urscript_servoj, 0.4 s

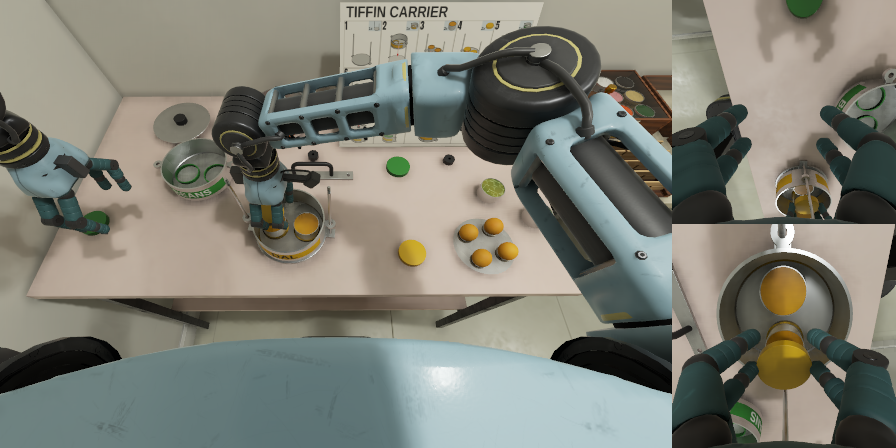R joints 93 -8 -106 79 -84 75 91, 394 118 91, 0 -1 -100, -100 10 0, 43, tips 19 -29 131, 19 29 131, -19 34 132, -19 -34 131. L joints 107 95 -106 122 -91 91 22, 364 401 160, 0 0 -100, 100 -9 0, 67, tips 18 42 131, 19 -42 131, -19 -42 131, -19 42 131. Torso joints 676. Base. Head 0 63. Camera 116 3 575, 45 0 -89, 0 -100 0
servoj([1.6264, -0.1313, -1.8524, 1.3769, -1.4608, 1.3026, 1.5849]) # right
rq_move(158) # right
set_thumb([0.019, -0.029, 0.131]) # right
set_index([0.019, 0.029, 0.131]) # right
set_middle([-0.019, 0.034, 0.132]) # right
set_ring([-0.019, -0.034, 0.131]) # right
servoj([1.8649, 1.6508, -1.8576, 2.1227, -1.5930, 1.5875, 0.3823]) # left
rq_move(101) # left
set_thumb([0.018, 0.042, 0.131]) # left
set_index([0.019, -0.042, 0.131]) # left
set_middle([-0.019, -0.042, 0.131]) # left
set_ring([-0.019, 0.042, 0.131]) # left
set_torso([0.676])
set_base([0.000, 0.000, 0.0000])
set_head([0.0001, 1.0981])

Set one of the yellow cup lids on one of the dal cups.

servoj([1.6166, -0.1337, -1.8607, 1.3729, -1.4680, 1.2929, 1.5845]) # right
rq_move(157) # right
set_thumb([0.019, -0.030, 0.131]) # right
set_index([0.019, 0.030, 0.131]) # right
set_middle([-0.019, -0.007, 0.117]) # right
set_ring([-0.019, 0.006, 0.116]) # right
rq_move(100) # left
set_middle([-0.019, -0.042, 0.132]) # left
set_base([0.000, 0.000, 0.0002])
set_head([-0.0014, 1.0955])
